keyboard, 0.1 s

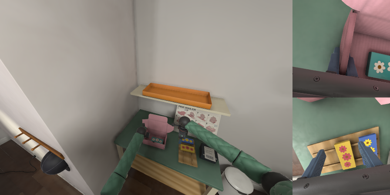R 302 779 597, 0 100 2, 32 -1 95, 72. L -10 883 713, 16 86 49, 95 0 -31, 9. Base. Camera 908, 0 51 86, 100 0 0

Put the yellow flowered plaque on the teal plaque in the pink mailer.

R> d23 f5 s8 e1 L> x9
